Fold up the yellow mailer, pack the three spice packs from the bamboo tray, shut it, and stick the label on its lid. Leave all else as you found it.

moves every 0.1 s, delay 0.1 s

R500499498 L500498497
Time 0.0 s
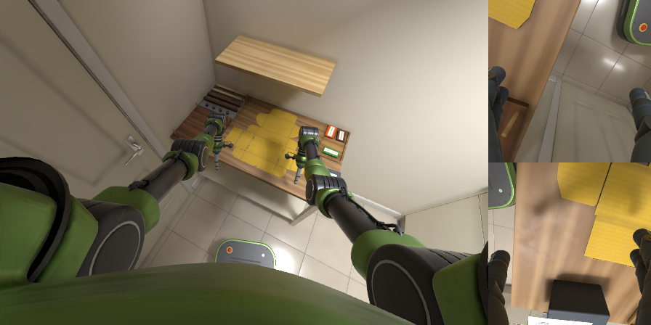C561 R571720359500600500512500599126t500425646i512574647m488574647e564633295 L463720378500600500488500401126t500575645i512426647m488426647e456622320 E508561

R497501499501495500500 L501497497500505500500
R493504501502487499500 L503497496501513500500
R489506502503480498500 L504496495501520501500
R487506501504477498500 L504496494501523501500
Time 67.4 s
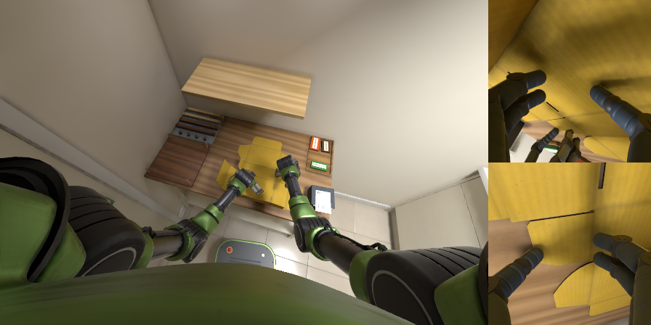C561 R556738358484595527405478521053t500463646i512533647m488533646e555650268 L518738341547588494459528587047t500531644i512467646m488467646e454654263 E508561

R495490502501498508500t500515498
R495482502503497511500 Lt500532501
R493476502504497514500t500517497
R490473502504497517500
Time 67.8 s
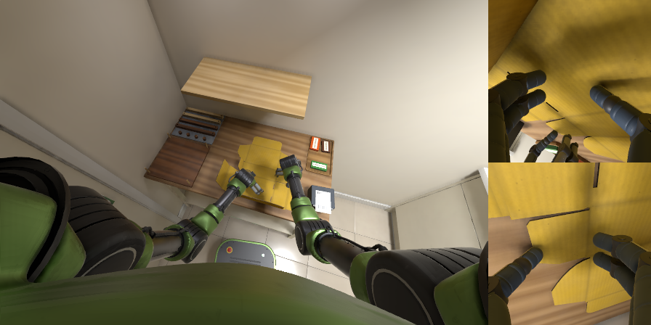C561 R556735358478593528406472519053t500463646i512533647m488533646e555651265 L518738341547588494459528587047t500531644i512467646m488467646e454654262 E508561

R489474503504497517500t500510498
R491478504504497516500t500494501 Lt500528501
R493485503503497512500t500489502 Lt500527501
R496492503502498507500
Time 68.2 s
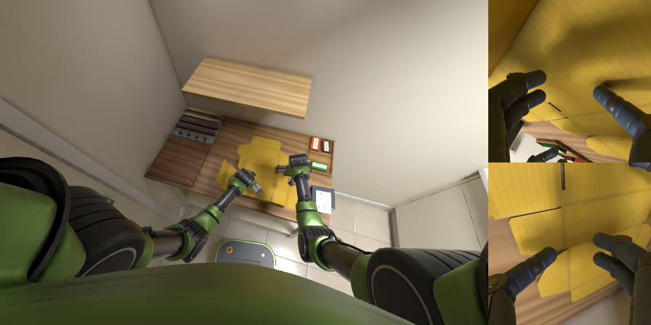C561 R552725358458585531413452514041t500474644i512533647m488533646e558653260 L519738341547588494459528587050t500534644i512467646m488467646e455654262 E508561

Rt500494501 Lt500526501
hold
Lt500525501
hold
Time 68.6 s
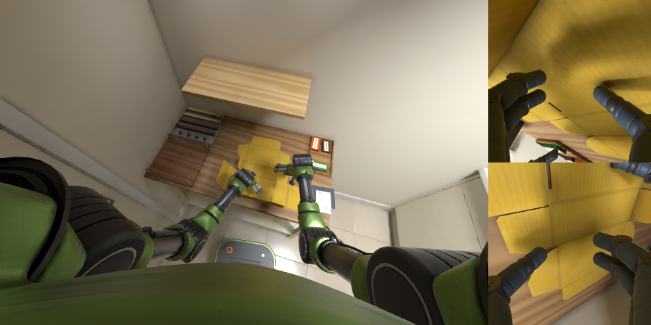C561 R551724358454583532415448512049t500466646i512533647m488533646e558653259 L518738341547588494459527587050t500534644i512467646m488467646e455654262 E508561

Lt500524502
hold
R500502503 Lt500523502
R501503504 Lt500523502
R501503504 Lt500523502
Lt500522502
R500502503
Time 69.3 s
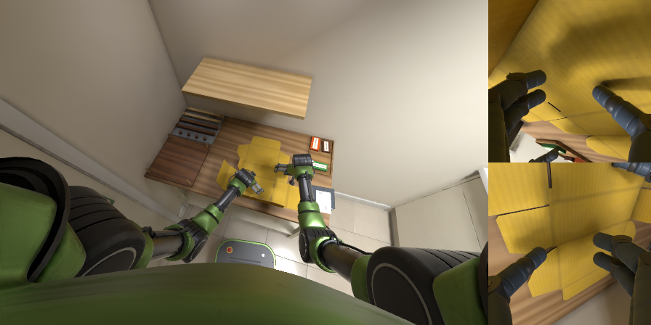C561 R552724359454583532415448512049t500466646i512533647m488533646e558653260 L518738341547588494459527587049t500533645i512467646m488467646e455654262 E508561

hold
R500501502
hold
R502502501499500499500
R507508501498501493500 Lt500522502
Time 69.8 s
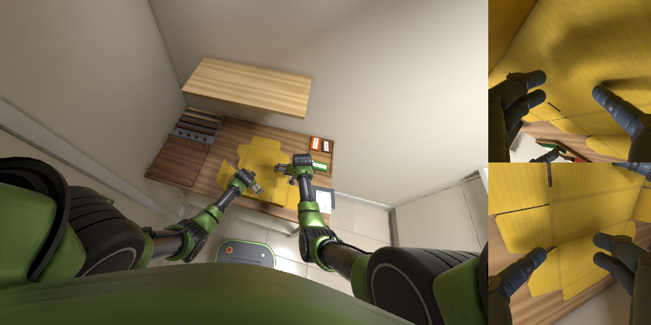C561 R552724359454583532415448512049t500466646i512533647m488533646e558653260 L518738341547588494459527587049t500533645i512467646m488467646e455654262 E508561

R512513502496502487500
R516517502495503483500 Lt500521502
R516518502495503482500
R515521501495502484500 Lt500521503
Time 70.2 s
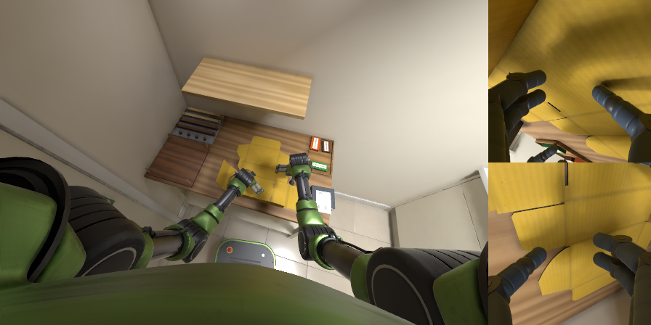C561 R555728359465589530410459515049t500466646i512533647m488533646e558652262 L518738341547588495459527587049t500533645i512467646m488467646e455654262 E508561

R511522502496502487500 Lt500521503
R506522502 Lt500521503
R501521502499501496500
R499518502
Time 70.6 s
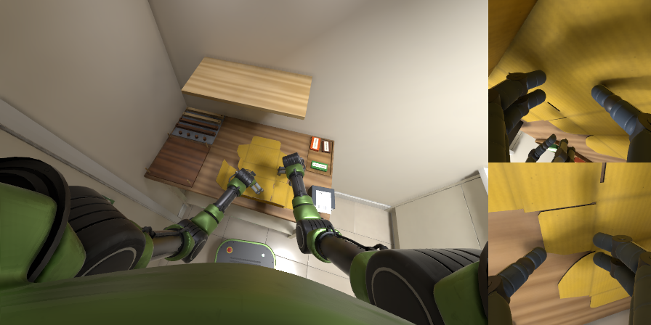C561 R560735359480594526405475519049t500466646i512533647m488533646e557651267 L518738341547588495459527587048t500532645i512467646m488467646e455654262 E508561

R499514501 Lt500522502
hold
R500506501t500499500
Lt500522501
